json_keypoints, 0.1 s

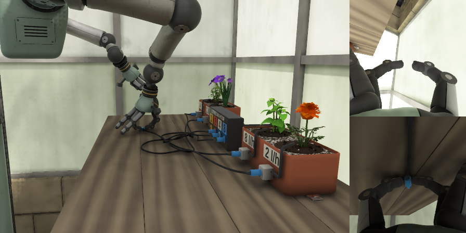R 418 31 826, -9 26 -96, -99 -15 6, 16, tips 0 -18 129, 23 102 130, 0 16 130, -23 102 129. L 566 399 943, 64 11 -76, -18 98 -1, 15, tips 0 17 129, 23 -103 129, 0 -15 131, -23 -103 129. Base. Camera -4 -1048 1099, 46 87 -19, 89 -46 0
{"right": {"points": [428.7, 0.1, 941.0, 435.2, 34.1, 824.7, 399.9, 28.9, 826.7], "thumb": [0.0, -17.6, 129.2], "index": [23.0, 102.0, 129.8], "middle": [0.0, 15.9, 130.3], "ring": [-23.0, 102.4, 129.4]}, "left": {"points": [489.4, 385.7, 1034.7, 562.5, 416.2, 942.9, 568.8, 381.9, 943.1], "thumb": [0.0, 17.2, 128.9], "index": [23.0, -103.1, 128.8], "middle": [0.0, -15.3, 130.5], "ring": [-23.0, -102.7, 129.1]}, "base": [0.0, 0.0, 0.000]}

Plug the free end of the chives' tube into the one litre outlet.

{"right": {"points": [428.4, 0.7, 935.3, 434.9, 34.5, 818.9, 399.5, 29.2, 820.9], "thumb": [0.0, -17.7, 129.3], "index": [23.0, 103.7, 128.1], "middle": [0.0, 15.8, 130.4], "ring": [-23.0, 102.4, 129.5]}, "left": {"points": [489.6, 385.3, 1034.8, 562.8, 415.8, 943.0, 569.0, 381.5, 943.1], "thumb": [0.0, 17.1, 129.1], "index": [23.0, -102.9, 128.9], "middle": [0.0, -15.1, 130.3], "ring": [-23.0, -102.7, 129.2]}, "base": [-0.1, 0.0, 0.000]}
